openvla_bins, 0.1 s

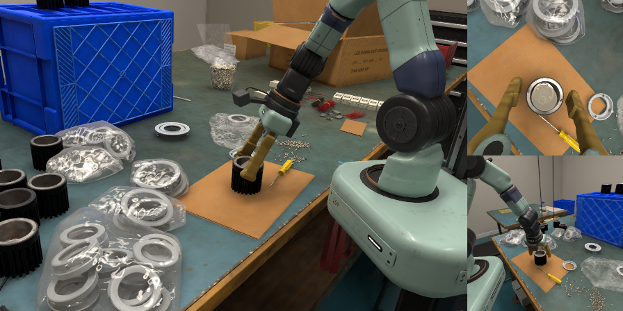R 28 13 806, -47 81 35, -6 -42 91, 79. Camera 1169, 7 -91 -42

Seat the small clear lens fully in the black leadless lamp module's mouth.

128 125 127 128 132 119 201
